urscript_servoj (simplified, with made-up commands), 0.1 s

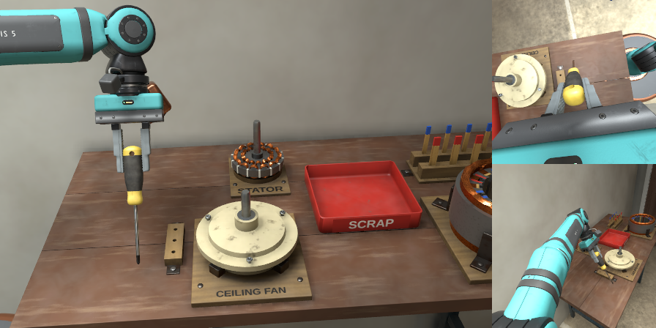R joints -47 -11 110 -26 95 -67, 426 245 178, 17 -46 -87, -91 -41 4, 32. Camera 841 -394 639, -26 80 -53, 95 30 -3
servoj([-0.8128, -0.1992, 1.9200, -0.4525, 1.6542, -1.1694])
rq_move(182)

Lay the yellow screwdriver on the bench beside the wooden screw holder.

servoj([-0.8268, -0.2077, 2.0034, -0.3470, 1.5306, -1.0583])
rq_move(188)
